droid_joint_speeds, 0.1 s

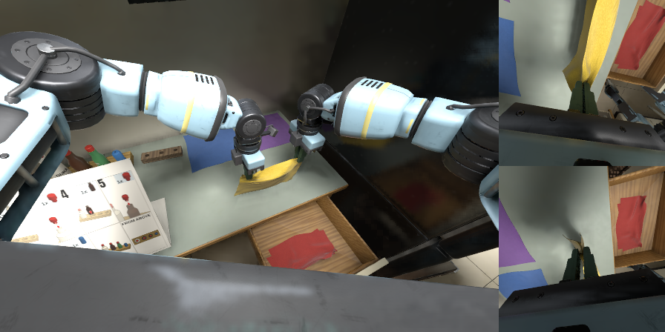R joints 105 20 -104 71 -85 77 -68, 566 -125 949, 0 0 -100, -88 -47 0, 8. L joints 117 12 -119 88 105 -64 8, 478 40 948, -1 0 -100, -88 -47 1, 2. Torso joints 488. Base. Head 5 50. Camera 129 7 1406, 64 6 -77, 9 -100 0

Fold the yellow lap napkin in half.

[0.00, 0.00, 0.00, 0.00, 0.00, 0.00, 0.00, 0.95, 0.01, 0.02, -0.01, 0.04, -0.01, 0.01, 0.02, 0.99, 0.000, 0.000, 0.000, 0.00, 0.00, 0.00]
